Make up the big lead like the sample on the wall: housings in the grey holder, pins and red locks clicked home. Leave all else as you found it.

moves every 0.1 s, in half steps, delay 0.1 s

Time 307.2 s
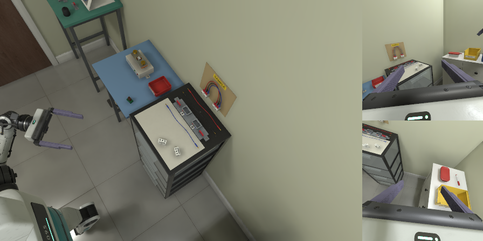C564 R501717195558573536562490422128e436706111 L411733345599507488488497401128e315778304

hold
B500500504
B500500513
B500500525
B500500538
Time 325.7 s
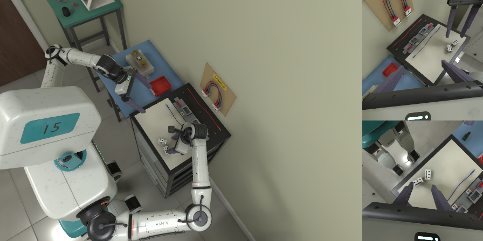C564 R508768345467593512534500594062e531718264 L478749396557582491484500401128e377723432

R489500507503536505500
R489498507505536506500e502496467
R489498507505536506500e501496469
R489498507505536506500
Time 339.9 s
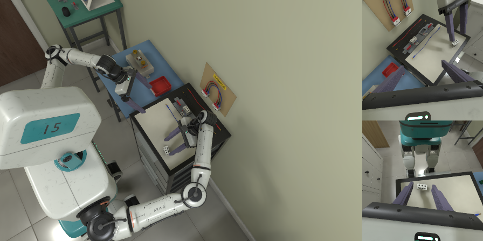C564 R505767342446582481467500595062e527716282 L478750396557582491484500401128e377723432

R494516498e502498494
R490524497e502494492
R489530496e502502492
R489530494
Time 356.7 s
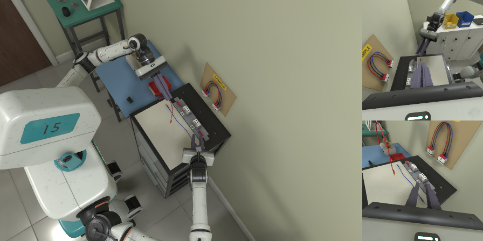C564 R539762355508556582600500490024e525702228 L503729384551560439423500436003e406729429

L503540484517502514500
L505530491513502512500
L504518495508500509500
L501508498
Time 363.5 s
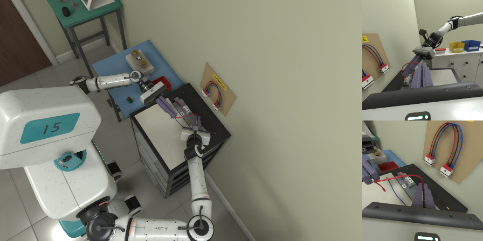C564 R540766383516550585598500482005e531712253 L512749375570511429429500430003e393762417

R500502500
R498506499
R498510499
R500512500499500502500
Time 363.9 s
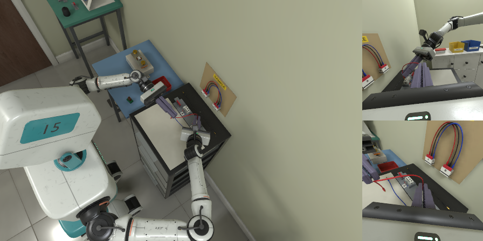C564 R540766383516550585598500482005e531713253 L512749375570511429429500430003e393762417

R502516501
R500518500
R499520497497502501500
R499522496
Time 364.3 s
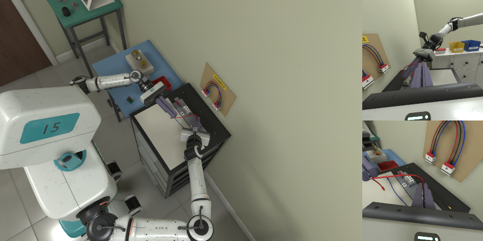C564 R540768383515549586598500482005e531715253 L512749375570511429429500430003e393762417

R499520497496500501500
hold
hold
R501520498
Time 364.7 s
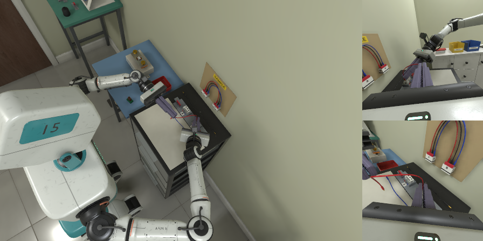C564 R540769383516549586598500482005e531716252 L512749375570511429429500430003e393762417

R499524497493500502500
R499526496
R499528496
R499530496492502504500
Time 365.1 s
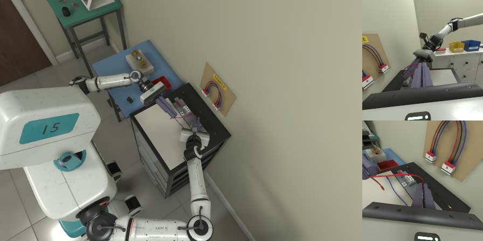C564 R540769383516550585598499482005e531716253 L512749375570511429429500430003e393762417

R499532496
R499532496
R499534496491500503500
R499536496
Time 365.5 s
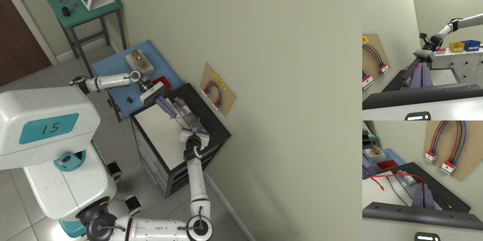C564 R540769383516550585598500482005e531716253 L512749374570511429429500430003e393762416

R499538496
R499540496
R500542494
R500538494
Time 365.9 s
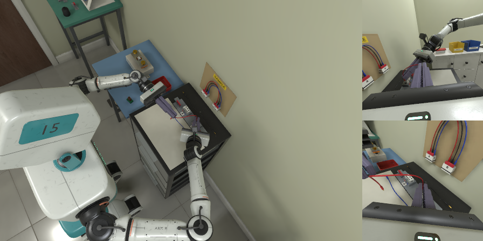C564 R540770383515550585598500482005e531716253 L512749374570511429429500430003e393762416

R500538494
hold
R500538494489502503500
Re501486515
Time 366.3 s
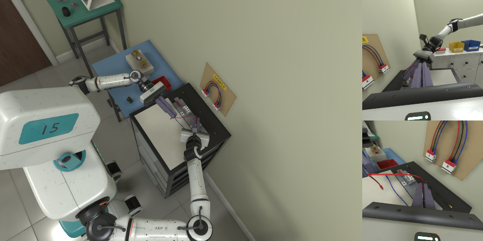C564 R540771383515549586598500482005e531717253 L512749374570511429429500430003e393762417

hold
hold
hold
R499534496492500504500
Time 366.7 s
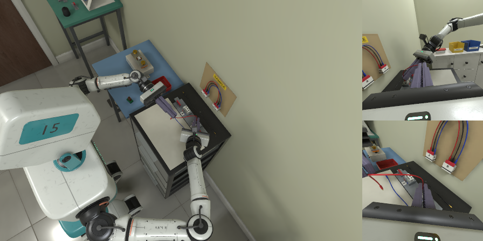C564 R540771383516550585598499482005e531715253 L512749374570511429429500430003e393762417

R499528496
R499520497495502503500
R501510498497502501500
R501504498499500502500
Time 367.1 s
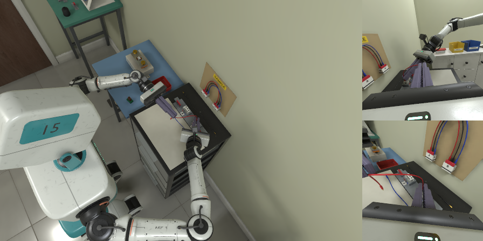C564 R540771383516550585598500482005e531716253 L512749375570511429429500430003e393762417

R500500500500500500510
R500500500500500500509
hold
hold
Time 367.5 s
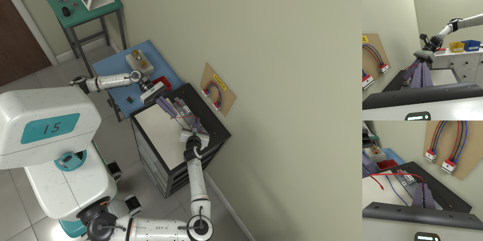C564 R540771383515550585598500482005e531716253 L512749375570511429429500430003e393762417

R499500497
R497496489500500500503
R497492478500500500510
R493486462
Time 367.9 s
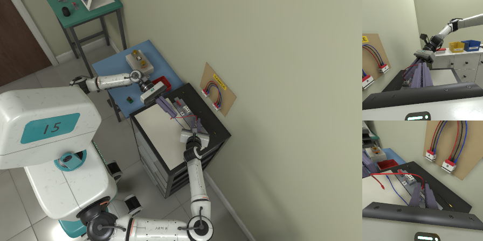C564 R540770382515550585598501482014e531716252 L512749375570511429429500430003e393762417

R491480449
R492478453
R494484465
R497492482
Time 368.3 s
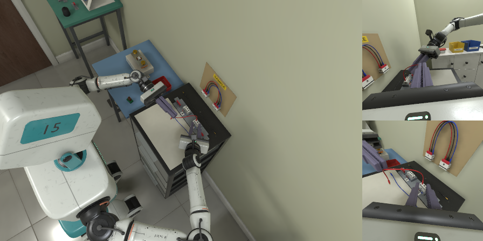C564 R538766372515550585598501482024e530714242 L512749375570511429429500430003e393762417

R497498495
hold
hold
R487500494
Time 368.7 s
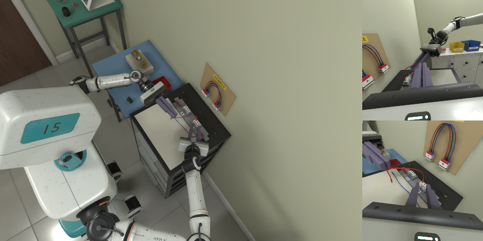C564 R538765370515550585598500482024e529713239 L512749375570511429429500430003e393762417

R471502487503498499500
R448504479507496498500e493526470 Le500500500
R431502474509494499500e490532465
R420500481506494500500
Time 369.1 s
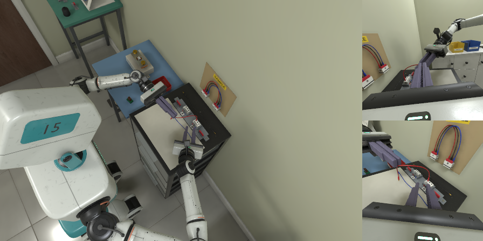C564 R529765366514547587599500484024e529716236 L512749375570511429429500430003e393762417

R416500494504496499500
R420500514506496502500e498554520
R430502528507498504500e498564533
R453506535508500509500e496564532
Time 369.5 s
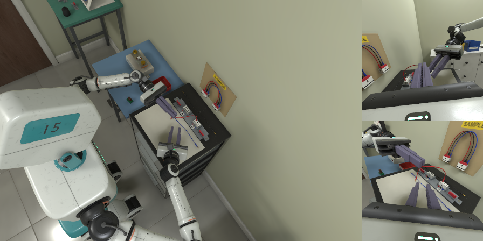C564 R512765367511543590599501487024e527726234 L512749375570511429429500430003e393762417

R476508536510498514500e490560524
R493508529512498514500e488548513
R500506519510500509500e489536503
R501504509505500504500
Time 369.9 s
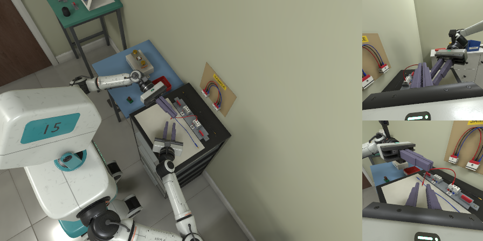C564 R507767373507538592599510488024e526739240 L512749375570511429429500430003e393762417

hold
hold
hold
R502502507501500503496
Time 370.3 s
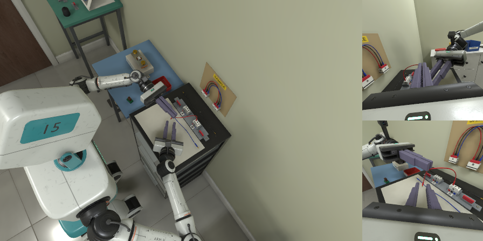C564 R507767374507536593599512488024e525741240 L512749375570511429429500430003e393762417

R502504513503500503500e496518507
R504506520503500503500e491532510
R505508523503500503500e489534515
R502508526e491528520
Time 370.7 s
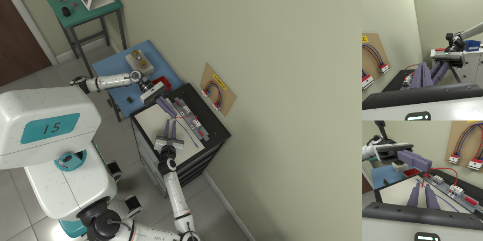C564 R508768378506534594598515488020e524745241 L512749375570511429429500430003e393762417

R502510526502500501500e493522521
R502506520e493518517
R500504513e492516512
R500504506e494514506
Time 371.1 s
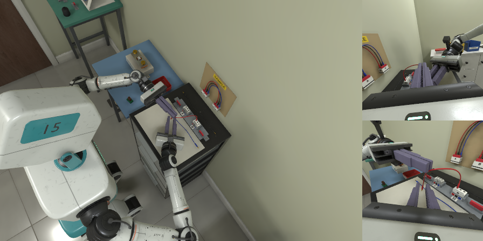C564 R508770383505533594598516489020e522750246 L512749375570511429429500430003e393762417

R501502503e495512503
hold
hold
hold
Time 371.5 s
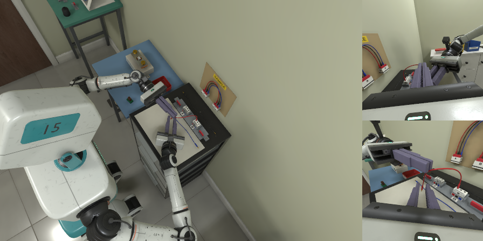C564 R509770383506533594598515489020e521752246 L512749375570511429429500430003e393762417

R500500500500500500480
hold
hold
hold
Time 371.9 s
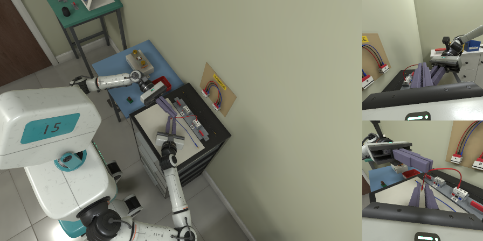C564 R508770383506533594598515489005e521752246 L512749375570511429429500430003e393762417

hold
hold
hold
hold
L500500500500500500511
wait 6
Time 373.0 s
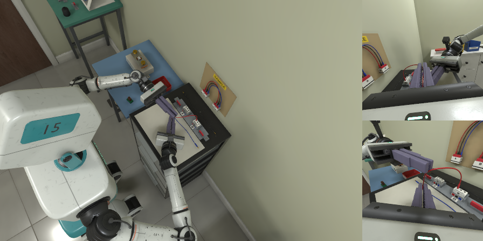C564 R509770383506533594598515489005e521752246 L512749375570511429429500430006e393762417

hold
L499494502
L496486505
L487482515
R501498503e496506501 L479484527
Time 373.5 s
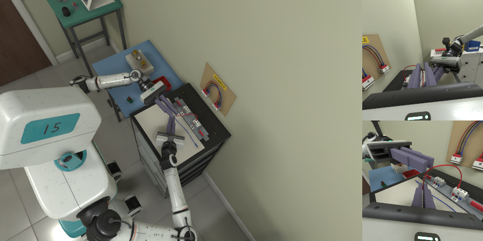C564 R509770383506533594598515489005e521752246 L512748375570511429429500430014e392761417

R509496505496502499500e498504508 L468498540
R522492511491502495500e507490517 L459518550500498500500
R538486520488504492500e519468531 L460532552501492503500
R552478527483504488500e528448545 L470532549503486505500
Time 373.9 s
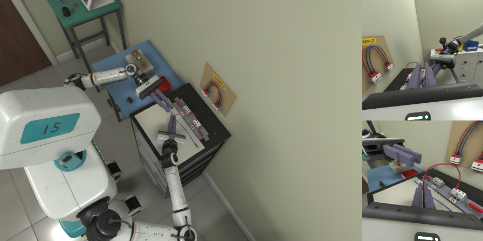C564 R511769384507536593598514487005e521752248 L505748384570511430429500429014e386760418

R557478531481504488500e526444550 L480528542504480508500
R554480534482504490500e519448552 L490526537505474510500
R542486539486504491500e510462554 L495522534507468513500
R527494542492504493500e501482549 L496522532507468513500
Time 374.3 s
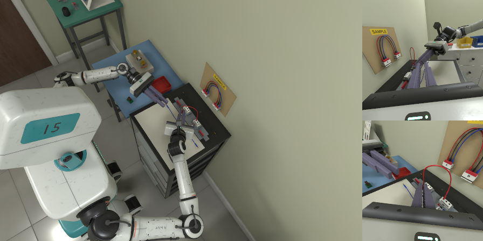C564 R523765391513547587599504483005e527740259 L500754393579517442441499419014e374757419

R514502540e497492543 L494522534505468510500
R510506535e495498534 L494522534505468510500
R507506525500500500500e495502523 L494520534507470513500
R503504516 L494518532507472513500
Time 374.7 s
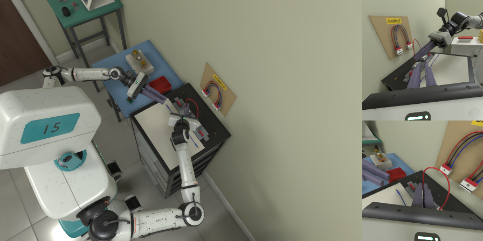C564 R527765400516550585598500482005e527737268 L499759401589527464463498407014e364748422

L494516525504476508500
R499502502 L495512517503482505500
L496506511501490504500
hold
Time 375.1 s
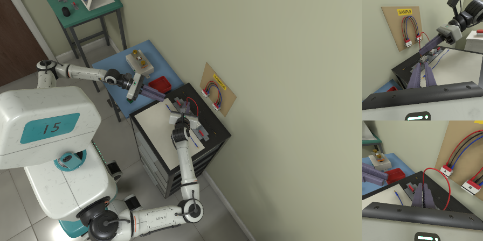C564 R527765402516550585598500482005e526738270 L498762406592534481480500402014e361740424

hold
hold
R500504500
R501508498
R501510498
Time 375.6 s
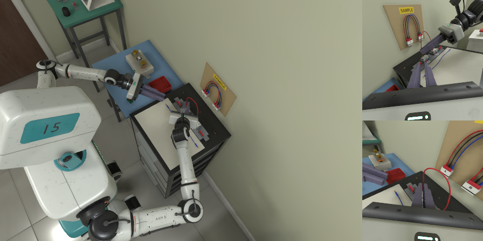C564 R527766402516550585598500482005e526738270 L498763407592535483482500402014e360740424

R500512500
R500516500
R500518500497500501500
R501518498
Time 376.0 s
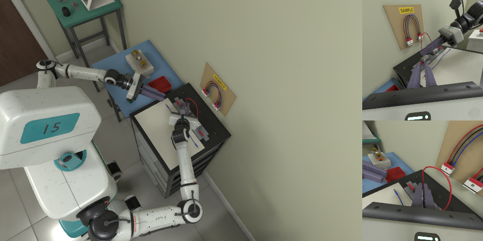C564 R527768402516550585598500482005e526740270 L498763407592535483482500402014e360740424

R499518497
R499518497496500501500
hold
hold
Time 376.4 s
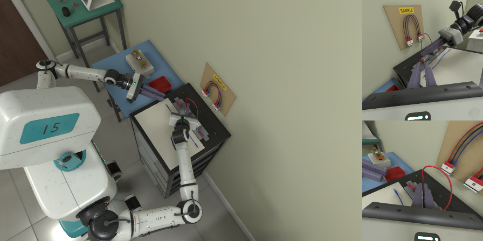C564 R527769402516550585598500482005e525740270 L498763407592534483481500402014e360740424

R499520497
R499522497
R499524497493500502500
R499526496
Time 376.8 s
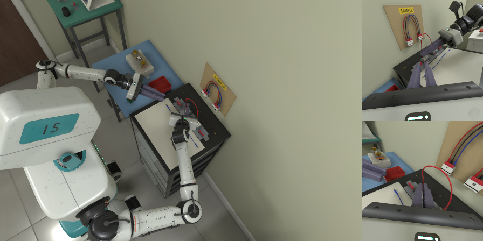C564 R527769402516550585598500482005e525740270 L498763407592534483481500402014e360740424

R499528496
R499530496
R499528496
R499528496491500503500
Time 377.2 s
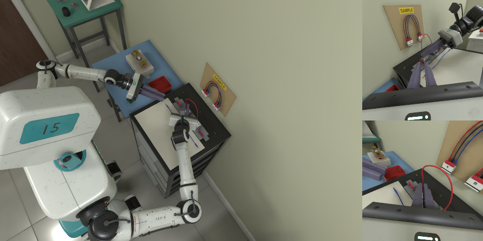C564 R527770402516550585598500482005e525741270 L498763407592534483481500402014e360740424

R499530496
R499534496
R499536496
R500538494
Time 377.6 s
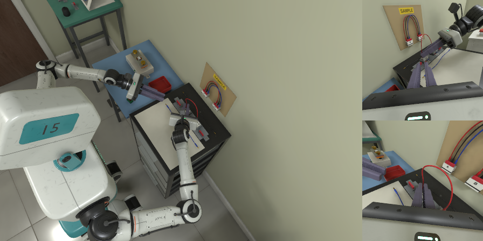C564 R527770402515550585598500482005e525741270 L497762407592534483481500402014e360740424

hold
R500538494489502503500
hold
hold
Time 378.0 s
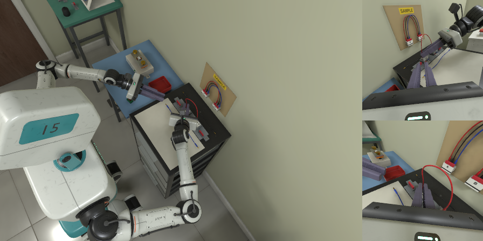C564 R527770402516550585598500482005e525741270 L497762407592534483482500402014e360740424

R499534496491500503500
R499528496493500502500
R499518497495500503500 L501502503
R501510498497500501500
R501504498
R500500500499500502510
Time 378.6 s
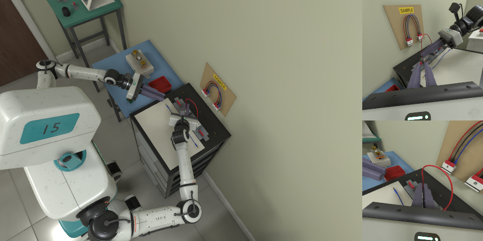C564 R527770402516550585598500482005e525741270 L498763407592534483481500402014e360740424

R500500500500500500509
hold
hold
R498498499
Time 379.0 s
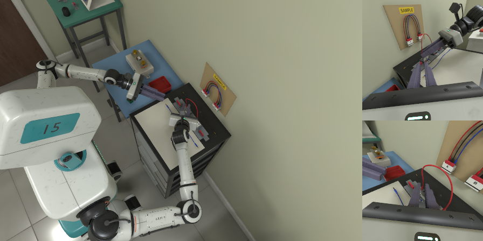C564 R527770402516550585598500482014e525741270 L498763407592535483481500402014e360740424

R499496491 L506500502503502505500
R499492477500500500504 L512500502503504509500
R504490455e512486456 L522498503505508516500
R510488434497498501506 L528496505508514521500
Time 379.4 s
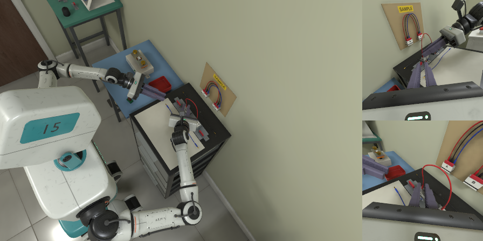C564 R527769399516550585598500482014e526741267 L499763407591538482480501402014e363741424

R520484416496494501500 L532494506510516526500
R526484405496494501509 L532494506510516528500
R529484402496494501500 L532492506510516528500
R529484402495494503500 L532494506510516528500
